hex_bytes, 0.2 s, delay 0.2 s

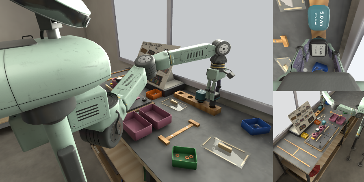R 382 409 780, 0 100 0, 84 1 55, 51. Base. Camera 514, -3 42 91, 100 7 0

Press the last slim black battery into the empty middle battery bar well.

95E7435FE800800800A76800800800
